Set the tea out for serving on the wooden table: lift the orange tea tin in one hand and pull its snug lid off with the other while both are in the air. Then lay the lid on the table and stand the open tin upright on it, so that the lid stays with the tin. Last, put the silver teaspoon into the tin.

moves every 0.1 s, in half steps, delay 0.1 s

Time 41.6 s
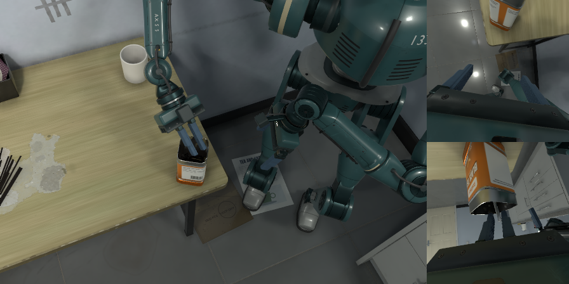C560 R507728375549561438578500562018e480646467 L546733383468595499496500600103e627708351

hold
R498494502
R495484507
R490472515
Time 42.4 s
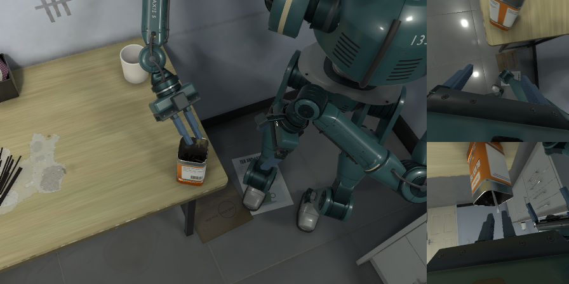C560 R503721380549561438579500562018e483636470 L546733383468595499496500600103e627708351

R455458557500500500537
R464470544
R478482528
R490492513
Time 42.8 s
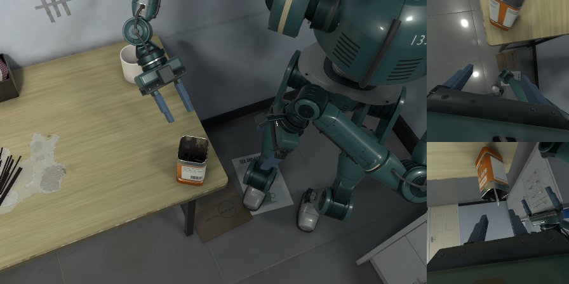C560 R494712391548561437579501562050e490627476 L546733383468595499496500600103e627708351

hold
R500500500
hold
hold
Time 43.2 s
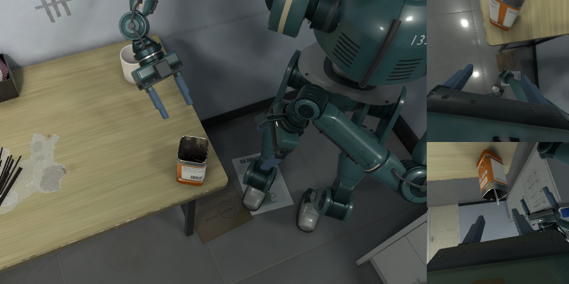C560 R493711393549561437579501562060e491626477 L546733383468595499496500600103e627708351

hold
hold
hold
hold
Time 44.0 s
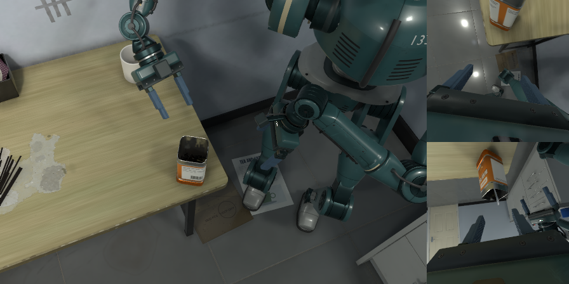C560 R493711393549561438579500562060e491626476 L546733383468595499496500600103e627708351

hold
hold
hold
hold
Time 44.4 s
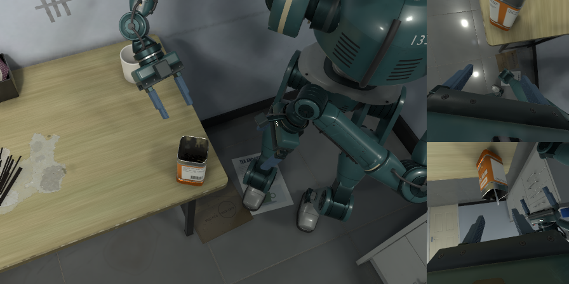C560 R493711393549561438579500562060e491626476 L546733383468595499496500600103e627708351

hold
hold
hold
hold
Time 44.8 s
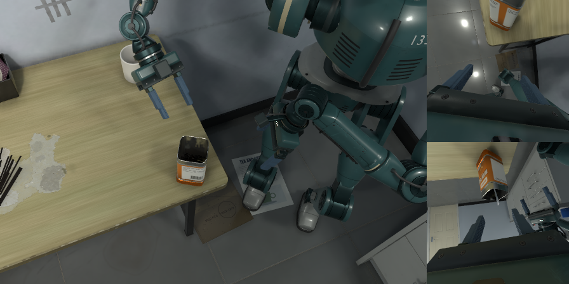C560 R493711393549561438579500562060e491626476 L546733383468595499496500600103e627708351

done
